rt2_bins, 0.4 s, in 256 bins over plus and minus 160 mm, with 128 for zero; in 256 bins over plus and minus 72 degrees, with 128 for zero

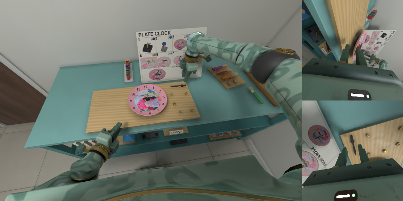R 594 -275 97, -1 -1 -100, -100 3 1, 33. L 341 110 79, 82 -37 -44, 40 -19 90, 20. Base. Head -8 56. Camera 130 -10 581, 56 -8 -83, -14 -99 0

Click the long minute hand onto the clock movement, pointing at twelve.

0 128 127 102 128 128 128 179 128 128 128 128 128 128 208 128 128 128 128 128
